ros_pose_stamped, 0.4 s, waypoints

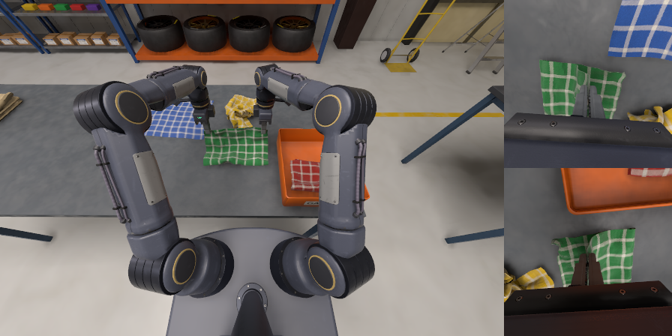R 569 -50 917, -10 1 -99, -99 0 10, 2. L 570 192 917, -9 0 -100, 100 0 -9, 2. Base. Head 0 58. Camera 43 0 1452, 53 0 -85, 0 -100 0
right_pose: {position: {x: 0.5694, y: -0.0502, z: 0.9167}, orientation: {x: 0.705, y: -0.708, z: -0.038, w: 0.034}}
right_gripper: {position: 0.0024}
left_pose: {position: {x: 0.5698, y: 0.1916, z: 0.9168}, orientation: {x: -0.706, y: -0.707, z: 0.035, w: 0.031}}
left_gripper: {position: 0.0025}
base: {forward: 0.0000, left: 0.0000, turn_left: 0.000}
head: {pan: -0.001, tilt: 1.011}

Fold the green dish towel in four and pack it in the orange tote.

right_pose: {position: {x: 0.5925, y: -0.0503, z: 0.8847}, orientation: {x: 0.704, y: -0.707, z: -0.049, w: 0.046}}
right_gripper: {position: 0.0000}
left_pose: {position: {x: 0.5931, y: 0.1915, z: 0.8854}, orientation: {x: -0.705, y: -0.706, z: 0.045, w: 0.046}}
left_gripper: {position: 0.0000}
base: {forward: 0.0000, left: 0.0001, turn_left: 0.000}
